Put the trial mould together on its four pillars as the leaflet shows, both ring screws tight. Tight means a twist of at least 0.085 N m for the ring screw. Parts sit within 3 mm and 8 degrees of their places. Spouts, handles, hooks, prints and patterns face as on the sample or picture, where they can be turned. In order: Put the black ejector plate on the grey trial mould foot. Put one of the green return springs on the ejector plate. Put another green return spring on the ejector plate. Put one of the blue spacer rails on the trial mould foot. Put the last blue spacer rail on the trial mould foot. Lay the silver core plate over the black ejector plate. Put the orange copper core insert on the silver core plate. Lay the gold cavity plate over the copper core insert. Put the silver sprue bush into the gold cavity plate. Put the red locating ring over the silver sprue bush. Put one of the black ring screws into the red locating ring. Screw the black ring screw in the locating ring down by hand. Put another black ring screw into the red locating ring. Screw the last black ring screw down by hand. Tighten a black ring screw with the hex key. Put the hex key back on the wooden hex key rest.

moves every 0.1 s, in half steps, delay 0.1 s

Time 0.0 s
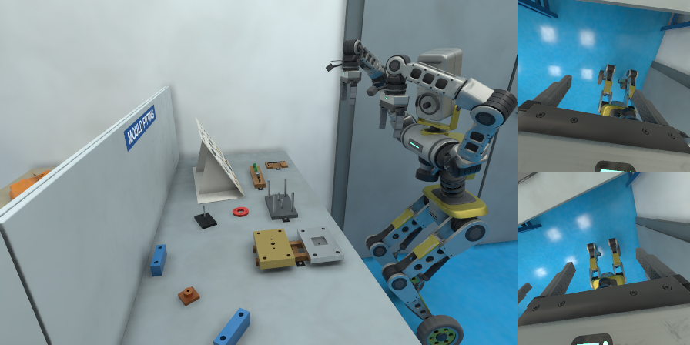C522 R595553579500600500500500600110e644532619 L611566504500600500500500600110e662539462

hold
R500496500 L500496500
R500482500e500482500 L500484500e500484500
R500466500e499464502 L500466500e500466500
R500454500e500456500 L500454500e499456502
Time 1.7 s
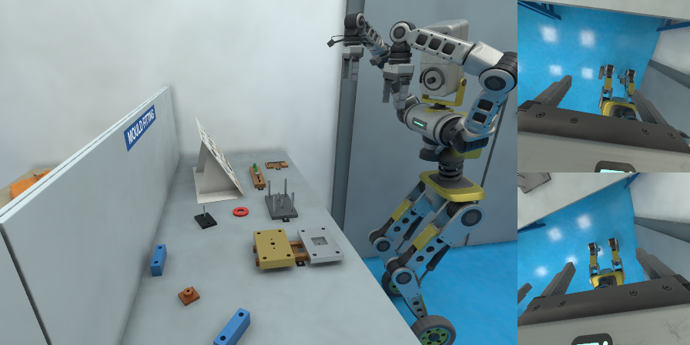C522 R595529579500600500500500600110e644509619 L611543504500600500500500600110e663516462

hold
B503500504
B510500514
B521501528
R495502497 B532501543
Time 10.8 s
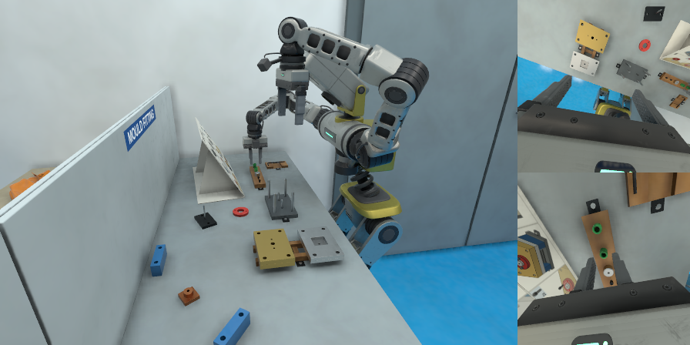C522 R494623587500600500599500513031e534558646 L521542455496600499468499595110e582517426

L524502443501462506500e545514484
L529504437503458506500e549520481
L532508434505456507500e551524479
L533514434507454505500e551528479
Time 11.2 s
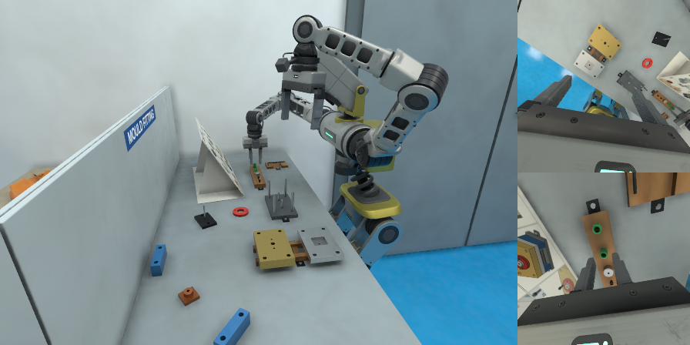C522 R494623587500600500599500513031e534558646 L526543443492600499443496582110e592520423

L535520434509454505500e551532479
L537526437512454504500e551538479
L537534439514452504500e548544476
L534542444516452502500e544550476
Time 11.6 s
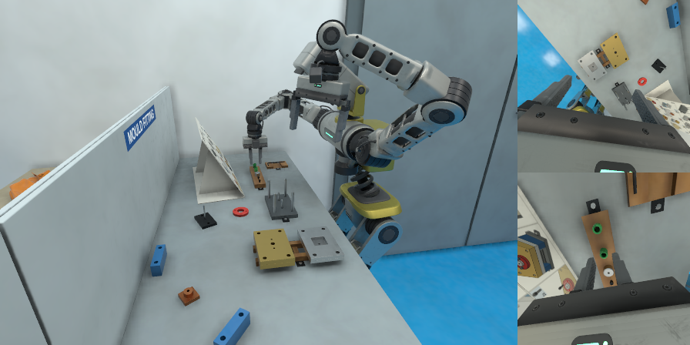C522 R494623587500600500599500513031e534558646 L534547428487599503419488557110e603527418

L531548450516456500500e538554477
L528554458518458499500
L521560467519460497500
L514564476519462495500
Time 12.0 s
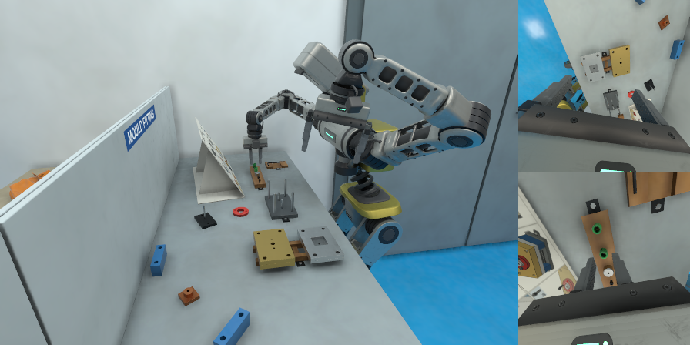C522 R494623587500600500599500513031e534558646 L541557417484598511405482524110e612540412

L504564484519464493500e507562477
L499566494517468492500e495566475
L490566503518474490500e489562478
L484562512516476490500e482554481
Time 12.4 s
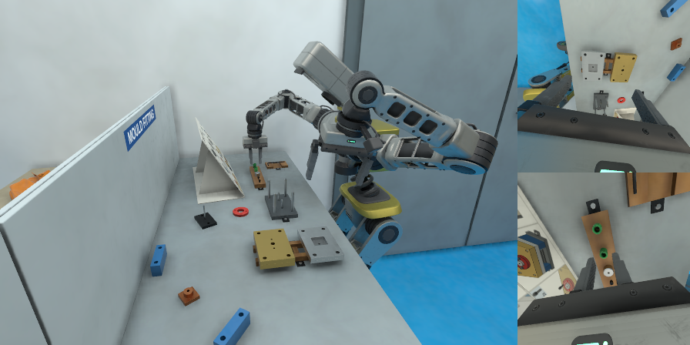C522 R494623587500600500599500513031e534558646 L542571414484596521401485495110e614554407

L479556519512478490500e474550482
L474550527510482489500e466550481
L472546530508486487500e460544482
L469540534504486488500e458530486
